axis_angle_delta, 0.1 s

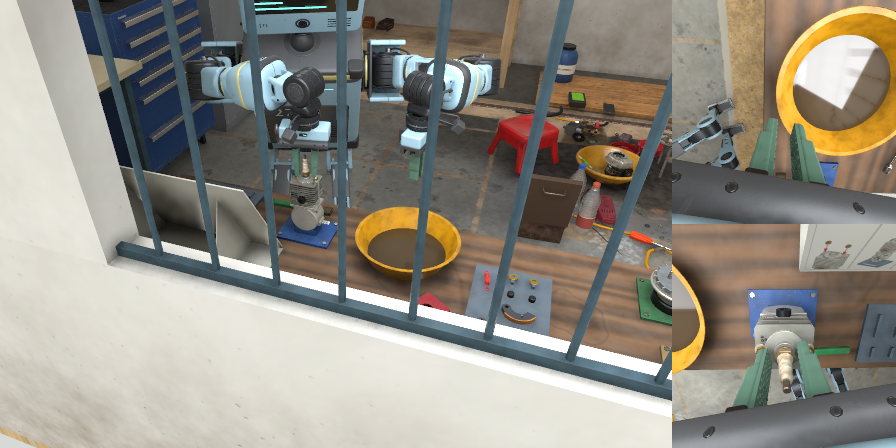R 570 20 184, -1 -2 -100, -13 -99 2, 29. L 562 282 170, 1 0 -100, 87 -50 1, 16. Base. Camera 1671 90 846, -80 0 -60, 1 100 -1

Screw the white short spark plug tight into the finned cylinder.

right position: 0.0 0.0 0.0; rotation: 0.02 0.00 1.00 26.5
left position: 0.0 0.0 0.0
base: 0.0 0.0 0.0
